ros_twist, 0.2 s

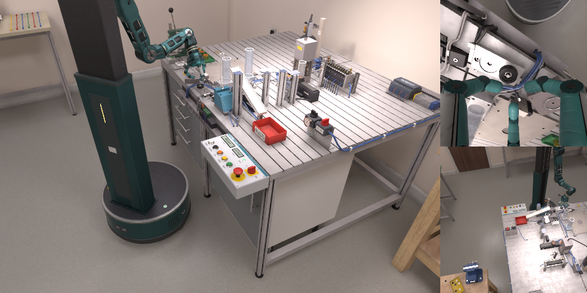R 392 -196 64, 11 -6 -99, 61 79 2, 41, tips 0 -29 136, 24 14 136, -25 14 136. Base. Camera -1108 -1016 887, 72 33 -61, 41 -91 -1

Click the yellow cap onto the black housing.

twist: {linear: {x: 0.025, y: 0.025, z: 0.025}, angular: {x: -0.26, y: -0.23, z: 0.60}}
gripper: {position: 0.041}
thumb: {thumb_x: 0.000, thumb_y: 0.000, thumb_z: 0.000}
index: {index_x: 0.000, index_y: 0.000, index_z: 0.000}
middle: {middle_x: 0.000, middle_y: 0.000, middle_z: 0.000}
cmd_vel: {linear: {x: 0.000, y: 0.000}, angular: {z: 0.00}}
